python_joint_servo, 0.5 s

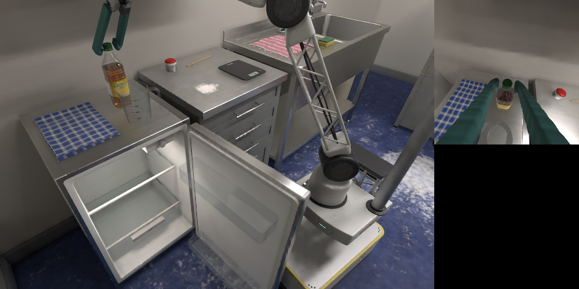R joints 42 24 62 -27 60 -138, 740 -831 1013, 14 -65 -74, -98 -22 0, 63. Torso joints 232. Camera 999 416 1414, -43 -64 -63, -83 56 0
arm.servo_j([0.736, 0.416, 1.089, -0.464, 1.052, -2.416])
arm.gripper.move(0.063)
torso.move(0.232)

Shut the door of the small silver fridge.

arm.servo_j([0.702, 0.351, 1.191, -0.493, 1.035, -2.361])
arm.gripper.move(0.068)
